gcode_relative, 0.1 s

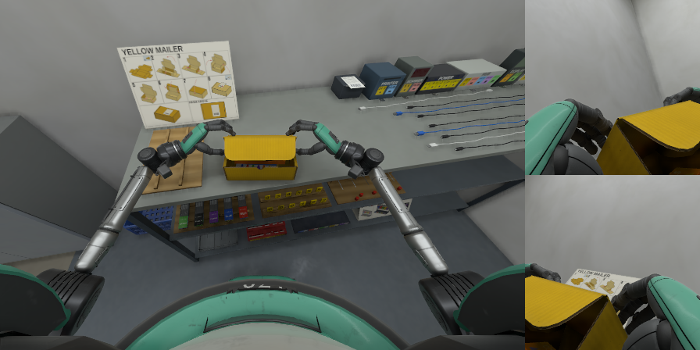R 516 -97 977, 25 83 -50, 52 31 79, 41, tips 15 19 124, 21 76 125, 4 75 125, -12 70 121, -27 72 109. L 517 107 975, 23 -84 -49, -51 33 -80, 45, tips 15 -17 124, 21 -77 125, 4 -77 125, -12 -77 121, -27 -79 109. Base. Head 0 50. Camera 102 0 1360, 60 0 -80, 0 -100 0

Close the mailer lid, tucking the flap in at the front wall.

T1 G91 G1 X0.6 Y-2.9 Z1.5 A0.5 B0.5 C-0.3 S43.4
T1 M100 (thumb) -0.4 -2.9 0.5
T1 M100 (index) 0.0 2.2 0.5
T1 M100 (middle) 0.0 3.2 0.5
T1 M100 (ring) 0.0 3.6 0.5
T1 M100 (little) 0.0 1.1 0.5
T2 G91 G1 X-1.0 Y1.5 Z0.0 A0.0 B0.0 C0.0 S44.0
